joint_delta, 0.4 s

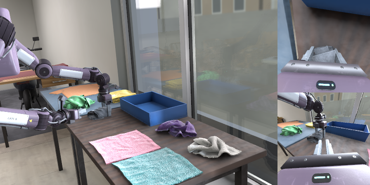R joints -32 3 -20 101 -14 10 163, 401 24 117, 82 55 -14, 57 -82 7, 13. L joints 40 8 -15 39 -51 -70 -124, 595 194 18, 0 0 -100, 2 -100 0, 65. Torso joints 848. Base. Camera 46 -1353 544, 44 87 -25, 88 -47 -8

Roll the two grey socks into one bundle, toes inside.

L500500501499499500500476 B500500500
